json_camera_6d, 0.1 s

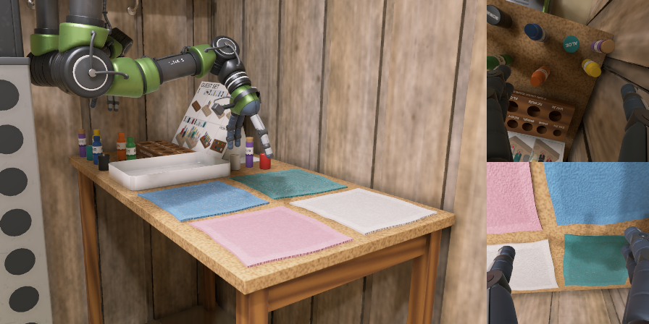R 17 -37 1140, 13 94 32, -58 -19 80, 126, tips 0 -75 146, 12 74 147, -12 74 147. L -504 -203 1648, -12 99 11, -70 -16 70, 126, tips 0 75 145, 12 -74 147, -12 -74 147. Base. Camera 1167, 1 -97 -22
{"right": {"position": [0.017, -0.037, 1.140], "rotation": [-0.806, 0.290, -0.516, -0.576, -0.187, 0.795], "gripper": 0.126, "thumb": [0.000, -0.075, 0.146], "index": [0.012, 0.074, 0.147], "middle": [-0.012, 0.074, 0.147]}, "left": {"position": [-0.504, -0.203, 1.648], "rotation": [-0.706, -0.010, -0.708, -0.697, -0.164, 0.698], "gripper": 0.126, "thumb": [0.000, 0.075, 0.145], "index": [0.012, -0.074, 0.147], "middle": [-0.012, -0.074, 0.147]}, "base": [0.000, 0.000, 0.000]}

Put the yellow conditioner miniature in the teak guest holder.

{"right": {"position": [0.017, -0.037, 1.140], "rotation": [-0.806, 0.291, -0.516, -0.576, -0.188, 0.795], "gripper": 0.126, "thumb": [0.000, -0.075, 0.146], "index": [0.012, 0.074, 0.147], "middle": [-0.012, 0.074, 0.147]}, "left": {"position": [-0.511, -0.203, 1.648], "rotation": [-0.703, -0.018, -0.711, -0.699, -0.168, 0.695], "gripper": 0.126, "thumb": [0.000, 0.075, 0.145], "index": [0.012, -0.074, 0.147], "middle": [-0.012, -0.074, 0.147]}, "base": [0.000, 0.000, 0.000]}
